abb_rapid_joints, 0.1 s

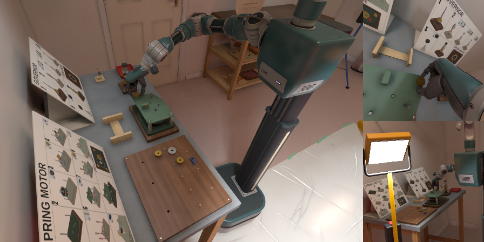R joints 52 69 -63 110 44 -64 59, 542 -302 97, -1 1 -100, 98 -22 -1, 18, tips 15 24 125, 16 69 125, 7 45 69, -10 42 62, -21 40 56. Torso joints 769. Base. Camera 658 471 671, -30 -65 -70, -93 36 7
MoveAbsJ [51.7,68.6,-63.3,109.7,43.6,-64.3,59.3], vmax, fine, tool0;
g_MoveTo 18.1;
Set_thumb [15.3,24.0,124.7];
Set_index [16.2,69.2,125.2];
Set_middle [6.7,45.0,68.9];
Set_ring [-9.7,41.9,61.9];
Set_little [-21.1,40.5,56.1];
Set_torso [768.8];
Set_base [0.0,0.0,0.0];

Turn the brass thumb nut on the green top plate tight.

g_MoveTo 12.7;
Set_thumb [-0.7,29.0,124.7];
Set_index [31.2,63.2,125.2];
Set_middle [6.6,44.9,69.0];
Set_ring [-9.7,41.8,62.0];
Set_little [-20.7,40.6,56.1];
